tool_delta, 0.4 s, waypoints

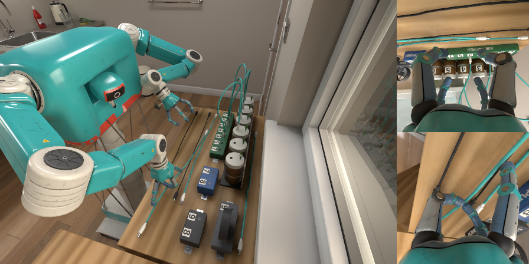R -137 641 428, 10 99 -4, 84 -11 -52, 0, tips 0 -6 112, 81 0 119, 0 8 111, -84 0 118. L -81 534 718, 59 78 -19, -26 41 87, 72, tips 0 42 123, 42 0 123, 0 -43 123, -43 0 123. Base. Camera 672, -2 66 75, 100 4 0

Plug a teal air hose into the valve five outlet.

R500500498500500500499t500508494i495500503m500489492r506500503 L500500500t500500500i500500500m500500500r500500500 B500500500
